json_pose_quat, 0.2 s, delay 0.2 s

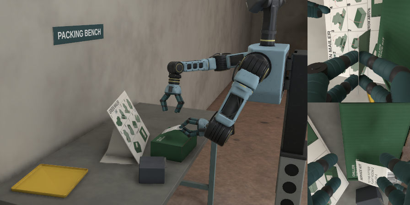R 509 -47 991, -1 21 -98, -100 1 1, 52, tips 19 -34 131, 19 34 131, -19 33 131, -19 -33 131. L 413 38 932, 99 9 -12, -12 -1 -99, 0, tips 18 5 130, 19 -6 131, -19 -6 130, -19 6 130. Base. Camera -101 1591 1493, 38 -89 -26, -92 -40 2
{"right": {"position": [0.509, -0.047, 0.991], "rotation": [0.072, -0.701, 0.705, 0.077], "gripper": 0.052, "thumb": [0.019, -0.034, 0.131], "index": [0.019, 0.034, 0.131], "middle": [-0.019, 0.033, 0.131], "ring": [-0.019, -0.033, 0.131]}, "left": {"position": [0.413, 0.038, 0.932], "rotation": [0.490, -0.550, 0.507, -0.447], "gripper": 0.000, "thumb": [0.018, 0.005, 0.130], "index": [0.019, -0.006, 0.131], "middle": [-0.019, -0.006, 0.130], "ring": [-0.019, 0.006, 0.130]}, "base": [0.000, 0.000, 0.000]}

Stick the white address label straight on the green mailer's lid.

{"right": {"middle": [-0.019, 0.034, 0.131], "ring": [-0.019, -0.034, 0.131]}, "left": {"position": [0.423, -0.023, 0.935], "rotation": [0.463, -0.532, 0.534, -0.466], "thumb": [0.018, -0.005, 0.125], "index": [0.019, 0.010, 0.122], "middle": [-0.019, 0.011, 0.121], "ring": [-0.019, -0.010, 0.122]}}
